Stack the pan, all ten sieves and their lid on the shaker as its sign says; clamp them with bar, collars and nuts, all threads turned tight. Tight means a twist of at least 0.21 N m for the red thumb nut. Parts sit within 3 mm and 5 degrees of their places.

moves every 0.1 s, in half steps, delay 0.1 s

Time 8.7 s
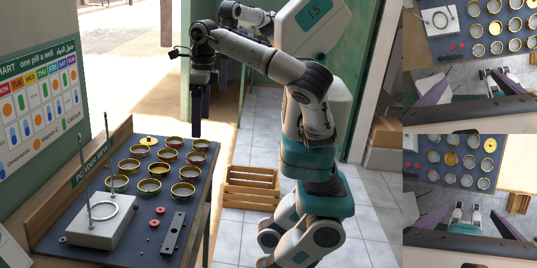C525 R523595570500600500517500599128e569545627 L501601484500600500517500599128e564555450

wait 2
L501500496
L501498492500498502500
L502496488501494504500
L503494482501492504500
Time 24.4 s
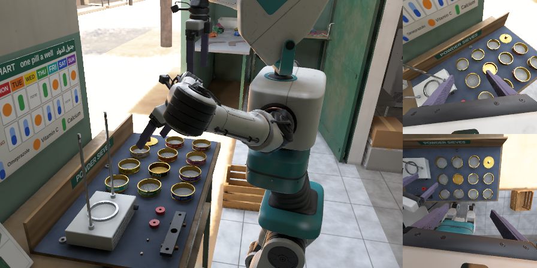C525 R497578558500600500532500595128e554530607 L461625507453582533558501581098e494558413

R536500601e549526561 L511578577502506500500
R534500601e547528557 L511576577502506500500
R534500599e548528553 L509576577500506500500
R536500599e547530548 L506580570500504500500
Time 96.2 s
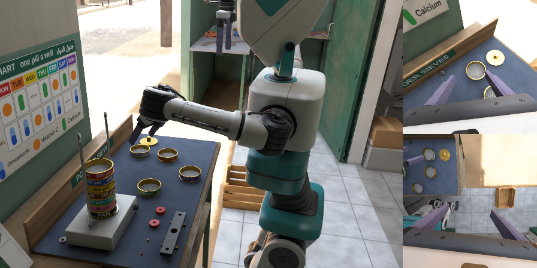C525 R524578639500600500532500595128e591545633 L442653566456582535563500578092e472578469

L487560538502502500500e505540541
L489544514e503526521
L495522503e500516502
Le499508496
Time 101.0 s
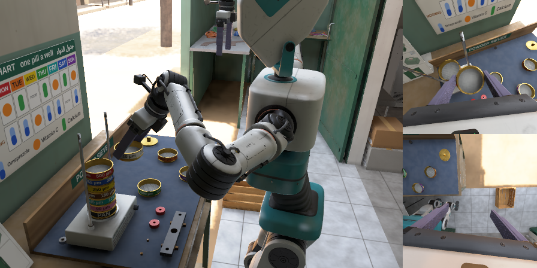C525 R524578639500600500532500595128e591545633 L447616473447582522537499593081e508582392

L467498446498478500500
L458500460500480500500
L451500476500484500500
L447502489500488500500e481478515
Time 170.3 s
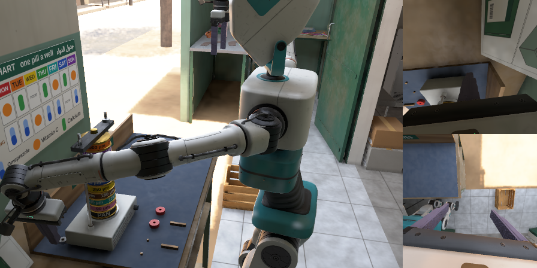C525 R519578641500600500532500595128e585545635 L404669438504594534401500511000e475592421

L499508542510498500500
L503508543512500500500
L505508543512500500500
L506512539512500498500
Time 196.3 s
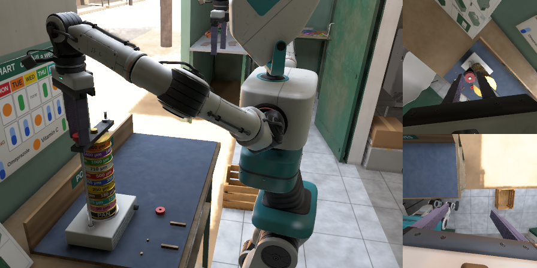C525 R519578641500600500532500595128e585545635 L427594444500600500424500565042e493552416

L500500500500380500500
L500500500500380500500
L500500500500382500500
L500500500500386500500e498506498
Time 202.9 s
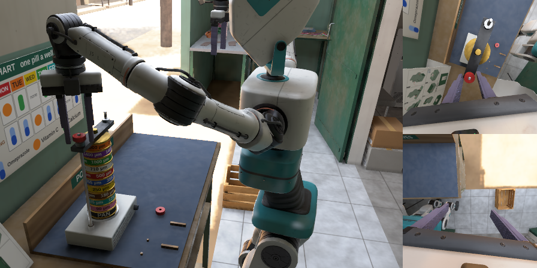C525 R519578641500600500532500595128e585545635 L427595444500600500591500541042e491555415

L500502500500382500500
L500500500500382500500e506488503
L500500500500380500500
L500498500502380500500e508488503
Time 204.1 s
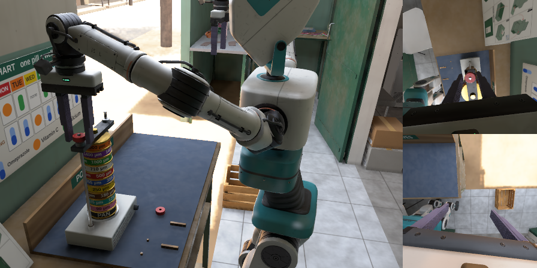C525 R518578641500600500532500595128e585545635 L427595444500600500400500504042e493551416

L500500500502384500500
L500500500500408500500
L500500500500436500500
L500500500500466500500
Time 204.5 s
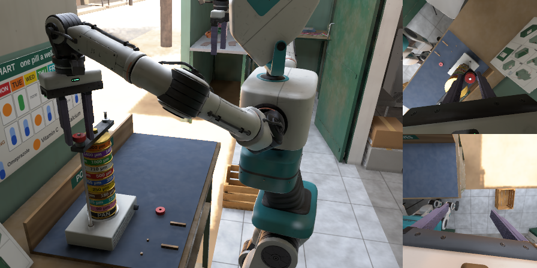C525 R518578641500600500532500595128e585545635 L427595444500600500428500430042e492552416

hold
hold
hold
L500500500500500500460
L500500500500500500460
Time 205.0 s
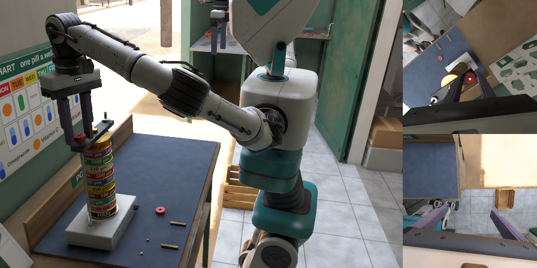C525 R519578641500600500532500595128e585545635 L427595444500600500440500420042e493551416

L500500500500500500460
hold
hold
L502500502500502500490
L502500502500508500490
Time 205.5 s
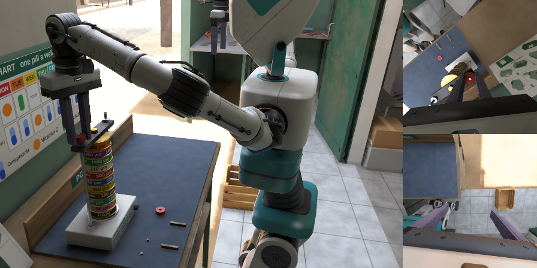C525 R518578641500600500532500595128e585545635 L427595444500600500440500420030e493551416

L502500502500536500490
L502500500500570500500e498504498
L502500502500598500500
L502500502500614500500
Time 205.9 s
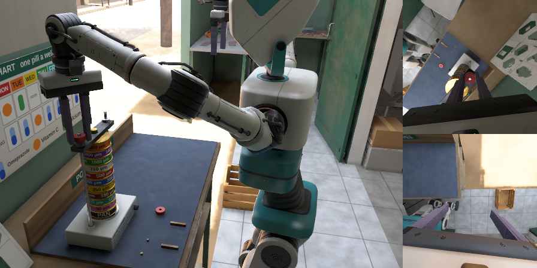C525 R518578641500600500532500595128e585545635 L427595444500600500415500447030e492552416

L502500502500620500500e496508497
L502500502500620500500
L502500502500620500500
L502500502500620500500e496508497
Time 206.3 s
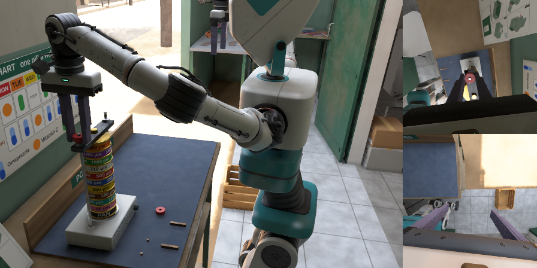C525 R518578641500600500532500595128e585545635 L427595444500600500405500531030e491554415

L502500502500620500500
L502500502500620500500
L502500500500622500500e498508498
L504500501500622500500
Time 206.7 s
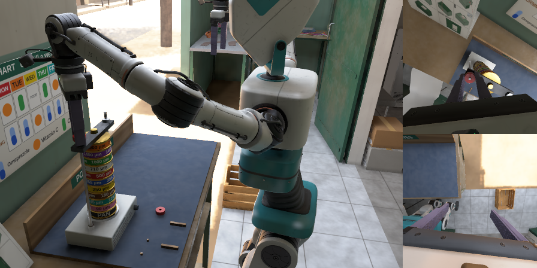C525 R518578641500600500532500595128e585545635 L427595444500600500464500593030e490556415

L504500501500620500500
L502500500500620500500e498506498
L502500500500620500500
L502500500500620500500
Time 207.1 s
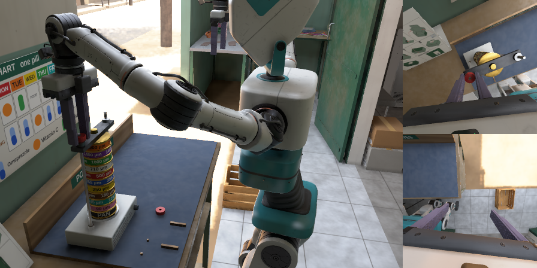C525 R518578641500600500532500595128e585545635 L427595444500600500551500586030e489558415

L502500500500622500500e498506498
L502500500500620500500
L502500500500618500500e504496499
L502500500500620500500
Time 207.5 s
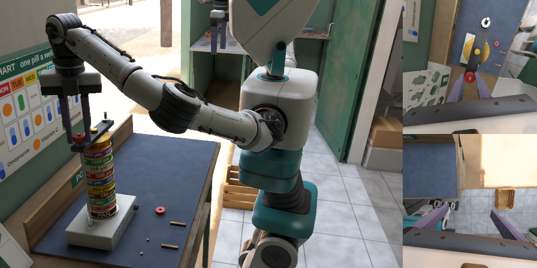C525 R518578641500600500532500595128e585545635 L427595444500600500597500525030e488559415

L502500500500620500500e502500498
L502500500500620500500
L502500500500618500500
L502500500500618500500e504494501
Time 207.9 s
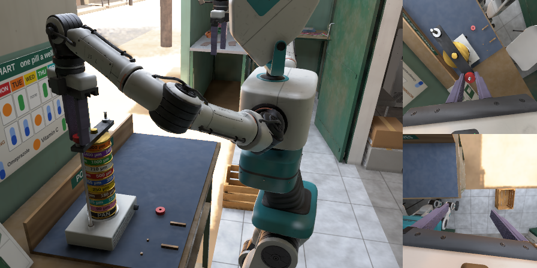C525 R518578641500600500532500595128e585545635 L427595444500600500580500440030e489559414

L502500500500620500500
L500500500500616500500e500498500
L500500500500592500500
L500500500500564500500
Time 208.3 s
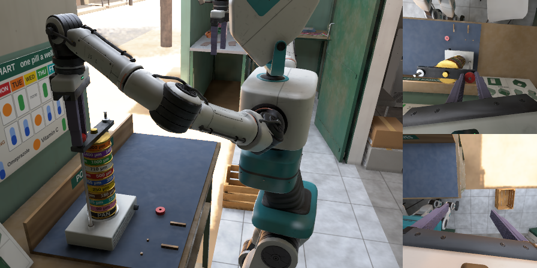C525 R518578641500600500532500595128e585545635 L427595444500600500496500400030e489559414

L500500500500534500500
hold
hold
L502500500500500500512
hold
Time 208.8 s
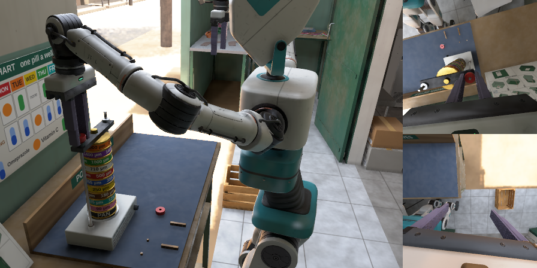C525 R519578641500600500532500595128e585545635 L427595444500600500475500403030e488560414

hold
L500500500
L498500500500494500500
L498500500500464500500
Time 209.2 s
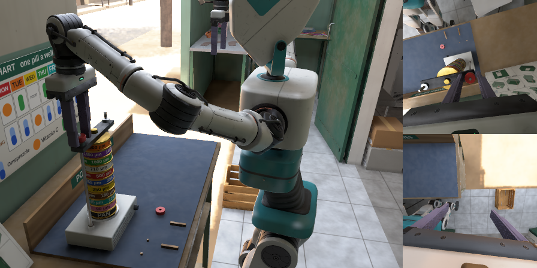C525 R519578641500600500532500595128e585545635 L427595444500600500474500403042e488560414

L500500500500430500500e504492501
L502500500500404500500
L500500502500388500500
L500500502500382500500e504492503
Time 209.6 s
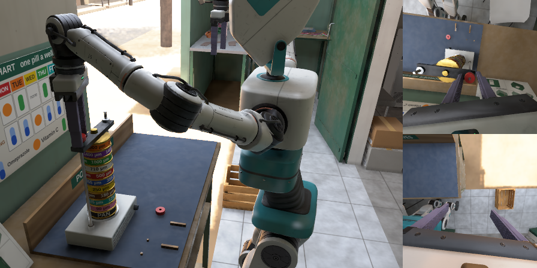C525 R518578641500600500532500595128e585545635 L427595444500600500510500401042e489559414

L500500500500382500500
L500498500500380500500e506490501
L500500500500380500500
L500500500500382500500e506490501
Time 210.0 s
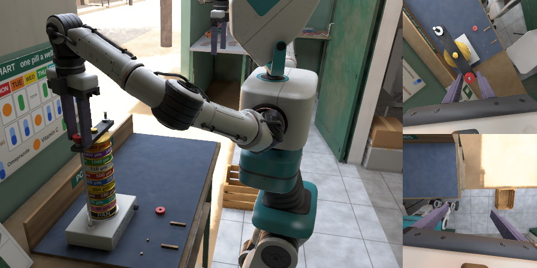C525 R519578641500600500532500595128e585545635 L427595444500600500589500454042e490557415

L500502498500382500500
L500500500500380500500
L500500500500380500500e506490503
L500500500500382500500
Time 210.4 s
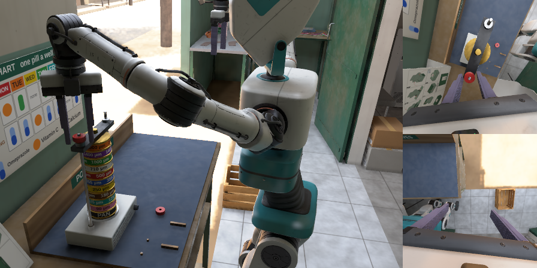C525 R519578641500600500532500595128e585545635 L427595444500600500591500541042e491556415

L500498500500382500500e505488505
L500500500500382500500
L500500500500380500500e506488503
L500500500502380500500
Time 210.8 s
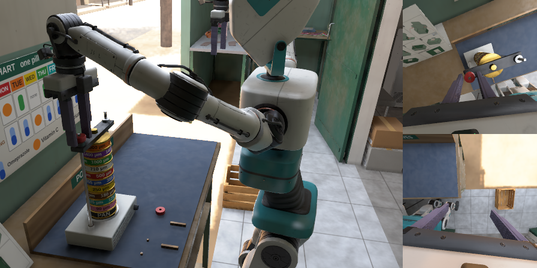C525 R519578641500600500532500595128e585545635 L427595444500600500536500593042e492553416

L500500500502382500500
L500500500500382500500
L500500500500380500500
L500500500500380500500
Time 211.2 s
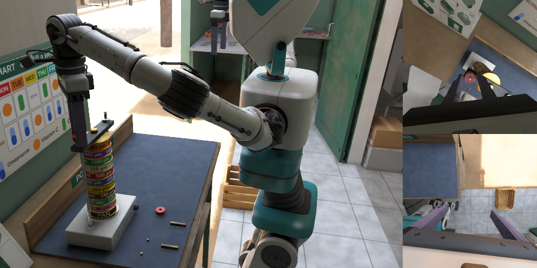C525 R519578641500600500532500595128e585545635 L427595444500600500441500581042e492552416

L500500500500382500500e498504500
L500500500500382500500
L500500500502380500500
L500500500502380500500
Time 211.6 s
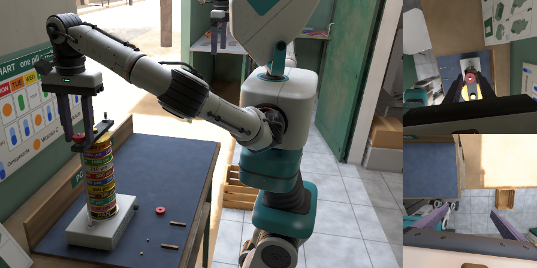C525 R519578641500600500532500595128e585545635 L427595444500600500400500504042e492552416

L502500500500386500500
L500500500500410500500
L500500500500438500500
L500500500500466500500
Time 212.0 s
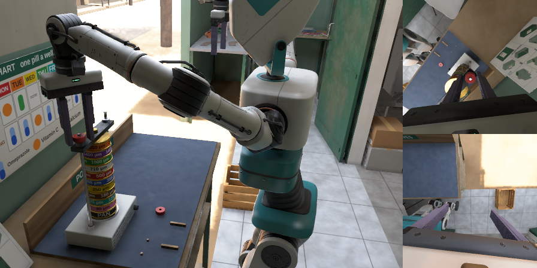C525 R519578641500600500532500595128e585545635 L427595444500600500428500431042e493551416

hold
hold
L500500500500500500460
L500500500500500500460
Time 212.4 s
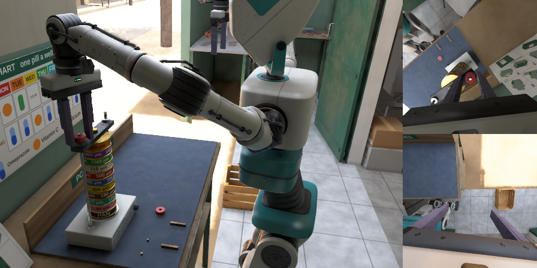C525 R519578641500600500532500595128e585545635 L427595444500600500439500421042e493551416

L500500500500500500460
L500500500500500500464
hold
hold
L500500502500506500500
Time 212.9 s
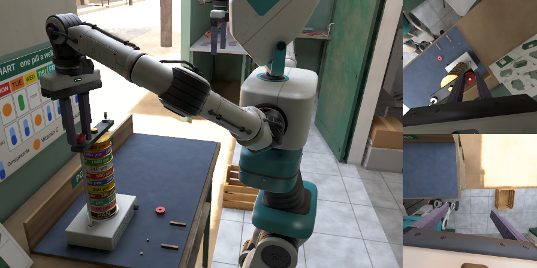C525 R518578641500600500532500595128e585545635 L427595444500600500439500420031e493551416

L500500502500536500500
L500500502500572500500
L502500502500598500500
L502500502500612500500e496508497
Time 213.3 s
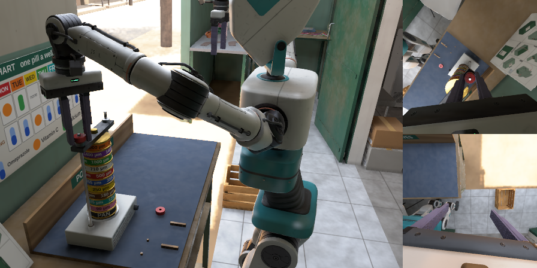C525 R518578641500600500532500595128e585545635 L427595444500600500415500447031e492552416

L502500502500620500500
L502500502500622500500
L502500502500620500500e496508497
L502500502500620500500
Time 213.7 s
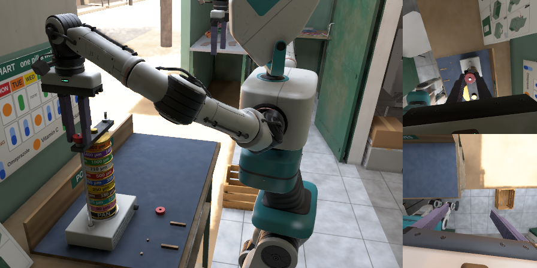C525 R518578641500600500532500595128e585545635 L427595444500600500405500531031e491555415

L502500502500622500500
L504500503500622500500e498506498
L504500503500620500500
L504500503500620500500
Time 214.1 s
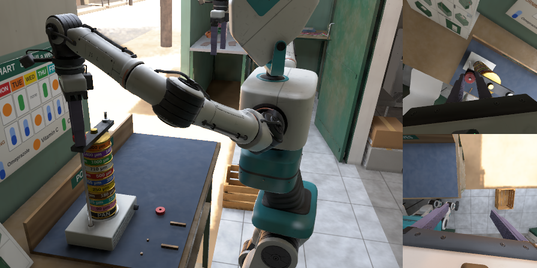C525 R518578641500600500532500595128e585545635 L427595444500600500465500594031e490556415

L504498501500622498500e496506499
L504498501500622498500
L504498501500620500500
L504498501500620500500e498506500
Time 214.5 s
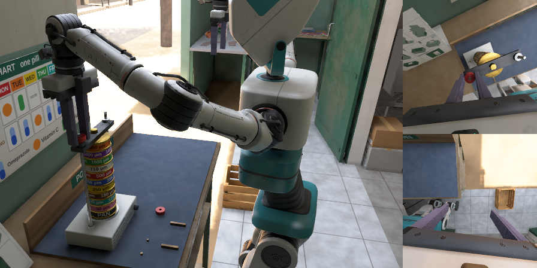C525 R518578641500600500532500595128e585545635 L427595444500600500551500586031e489558414

L504498501500620500500
L502498500500622500500
L502498500498622500500e500498500
L502498498498620500500e506488501
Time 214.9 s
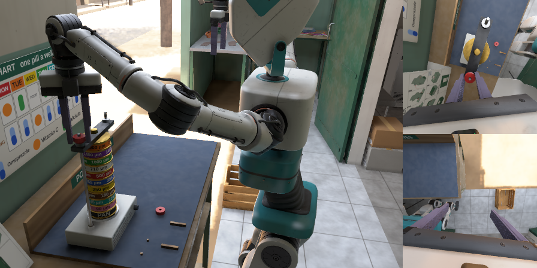C525 R518578641500600500532500595128e585545635 L427595444500600500599500514030e488560414

L502498498500618500500
L502498498500618500500e500502500
L502498500500620500500
L500498500500620500500e504494501
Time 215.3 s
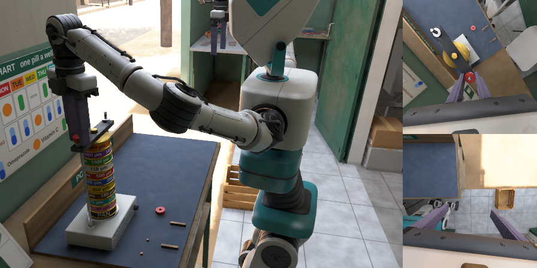C525 R518578641500600500532500595128e585545635 L427595444500600500573500432030e489559414

L500498500500620500500
L500498500500614500500e500500500
L500498500500592500500
L500498500500564500500
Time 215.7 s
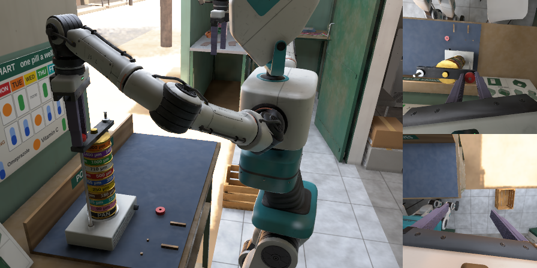C525 R518578641500600500532500595128e585545635 L427595444500600500496500400030e489559414

L500498500500534500500
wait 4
L500496500
hold
hold
L500494502500500500517
hold
hold
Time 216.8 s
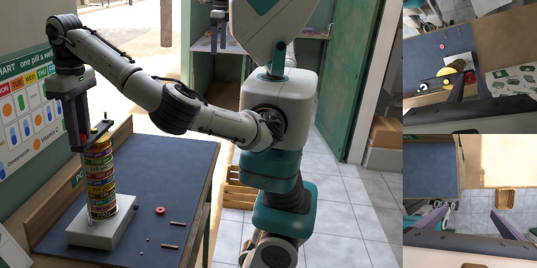C525 R518578641500600500532500595128e585545635 L427595444500600500475500403030e488560414

hold
L502498500
hold
L502488498500498500500
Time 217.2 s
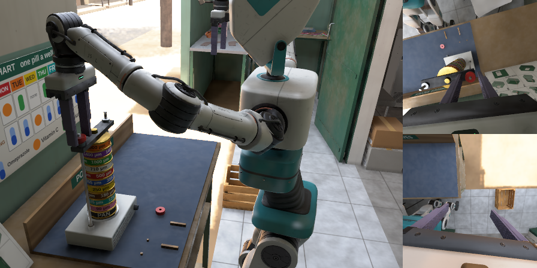C525 R519578641500600500532500595128e585545635 L427594444500600500474500403047e488559415

L506460501500494500500e510468516
L526452513500476500500e523456510
L560466528500448500500e535470486
L583486538500426500500e540488468
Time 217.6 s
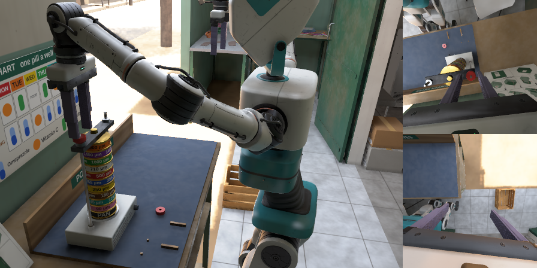C525 R518578641500600500532500595128e585545635 L430588445500600500483500402047e491554416

L591498540500418500500e539496464
L590506542500416498500e536500468
L588512543502416498500e531500473
L580522542502416498500e524504478
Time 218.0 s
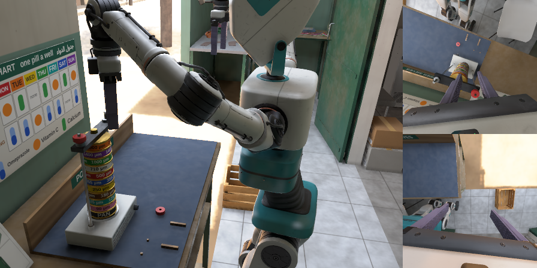C525 R519578641500600500532500595128e585545635 L446586452499600499532500405047e499552409

L570532540500416498500e511514482
L559544536500416498500e498522486
L547554536502416498500e496524487
L535566534502416498500e489526490
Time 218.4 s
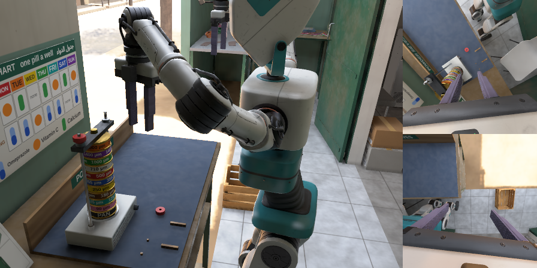C525 R519578641500600500532500595128e585545635 L462592461499600499582500443047e502555405

L525578533502416498500e487526494
L515586531502416498500
L509592528502416498500e484524499
L506596527500416498500e479524503
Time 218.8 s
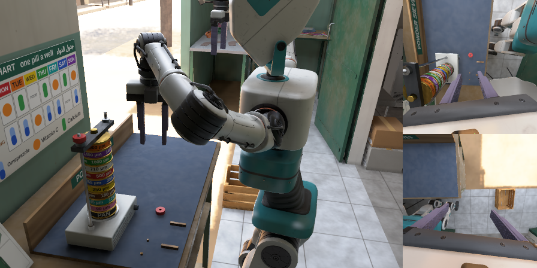C525 R519578641500600500532500595128e585545635 L469607469499600500600501502047e500560403

L505598529500416500500
L505598529502420500500e474524510
L504598525502428500500e472528509
L503600521502438500500e470536509
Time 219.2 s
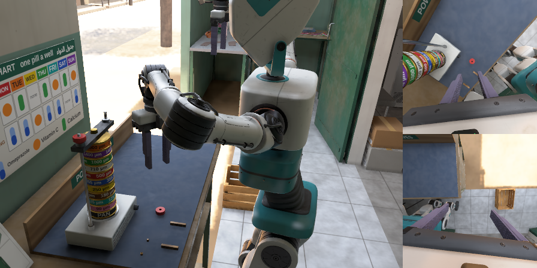C525 R519578641500600500532500595128e585545635 L471631476500600499575501566047e495564405

L503602517502452500500
L502600512502466500500e472542511
L501598506500478500500e474544508
L502590502e478544509
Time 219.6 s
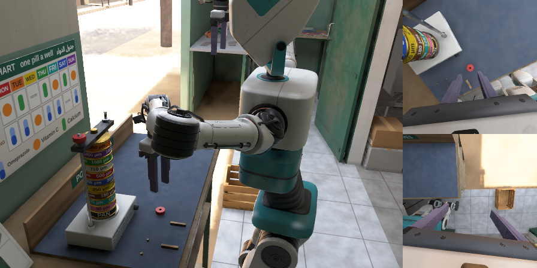C525 R519578641500600500532500595128e585545635 L471653479500600500546500589047e488572408

L500572502502496502500e485542506
L500546500e494526501
L500518500e501512496
L500502500
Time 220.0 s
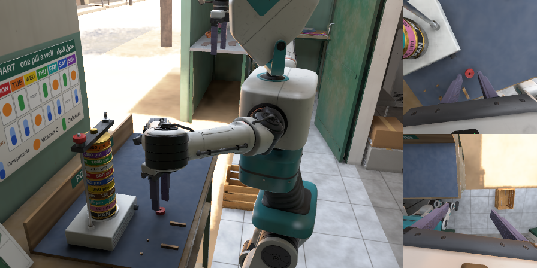C525 R518578641500600500532500595128e585545635 L471669480500600500541500591047e484580409

hold
hold
L498514500
L498530500
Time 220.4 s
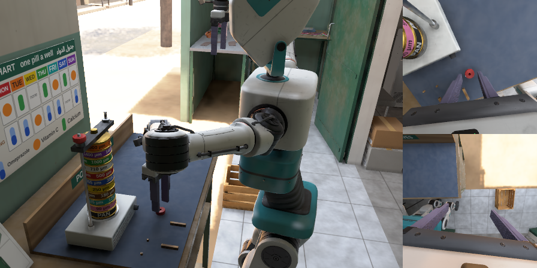C525 R519578641500600500532500595128e585545635 L471669480500600500541500591047e485580409

L500534500
L500526500
L500514498
hold
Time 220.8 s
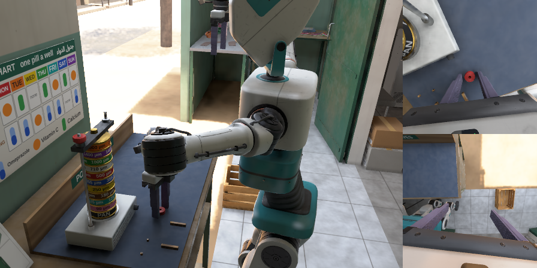C525 R518578641500600500532500595128e585545635 L471676480500600500541500591047e483583410

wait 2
L500500500500500500460
L500500500500500500460
L500500500500500500460
hold
L500500500500500500470
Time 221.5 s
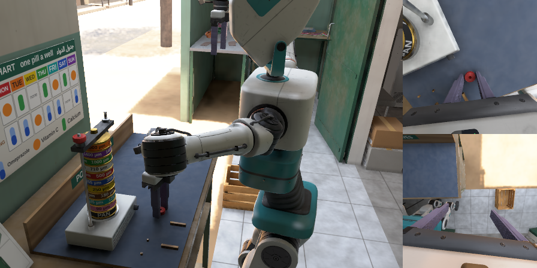C525 R519578641500600500532500595128e585545635 L471676479500600500541500591037e483583410

hold
L500484500
L500456500
L500426500500494500500
